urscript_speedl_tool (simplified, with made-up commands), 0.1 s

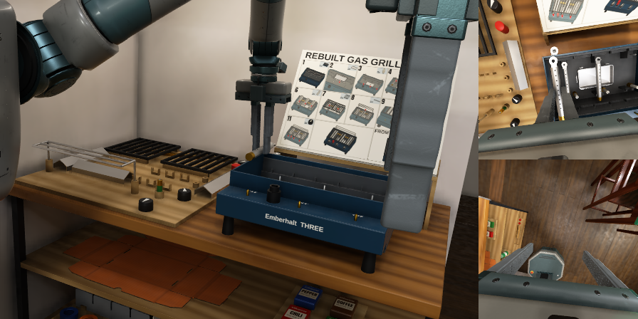R 133 107 350, 0 100 0, -30 0 -96, 128. L 78 296 1158, 5 100 -2, 91 -6 -41, 17. Base. Camera 468, 2 27 96, 100 -8 0

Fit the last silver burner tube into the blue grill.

right: speedl(in_tool([0.000, 0.000, 0.000, 0.00, 0.00, 0.00]), a=5)
right: rq_move(0)
left: speedl(in_tool([-0.017, 0.231, 0.020, 0.00, 0.00, 0.00]), a=5)
left: rq_move(255)
set_base([0.000, 0.000, 0.00])
